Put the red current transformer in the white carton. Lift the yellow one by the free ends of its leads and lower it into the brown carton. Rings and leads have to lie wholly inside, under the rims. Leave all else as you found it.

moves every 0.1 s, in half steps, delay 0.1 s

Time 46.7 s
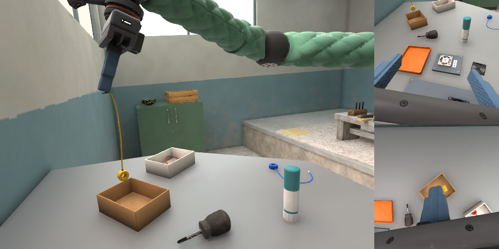C512 R461504355467593483453500588000e573481445 L548533280450541576586533539110e679565191

hold
hold
hold
hold
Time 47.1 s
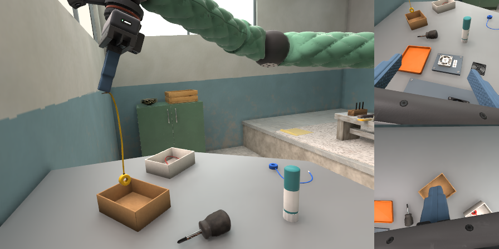C512 R461504355467593483453500588000e573481445 L548533280450541576586533539110e679565191

hold
hold
hold
hold
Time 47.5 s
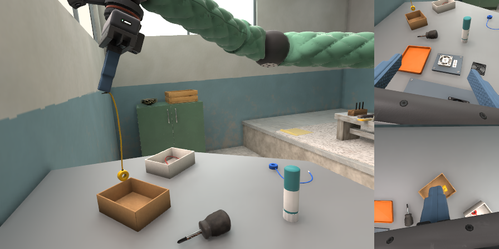C512 R461504355467593483453500588000e573481445 L548533280450541576586533539110e679565191

hold
R503506504500498500500
R503520508
R501538516
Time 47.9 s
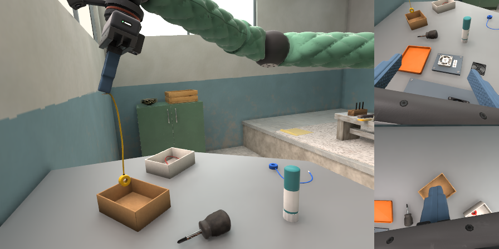C512 R461505355467593483452500588000e573481445 L548533280450541576586533539110e679565191

R496546525500498500500
R491542530
R489530530
R492524522
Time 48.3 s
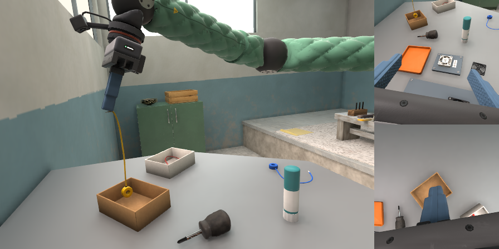C512 R459514359468593482452500587000e574486449 L548533280450541576586533539110e679565191

R497524515
R510520500
R526516489
R544508476
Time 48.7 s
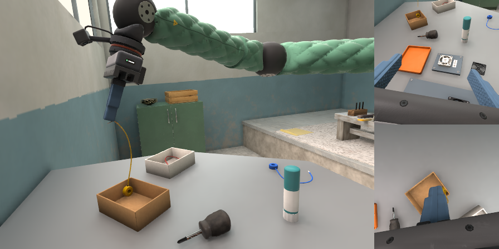C512 R459519361468593482451500587000e574489451 L548533280450541576586533539110e679565191

R555502468
R560498463
R560500463
R557512467
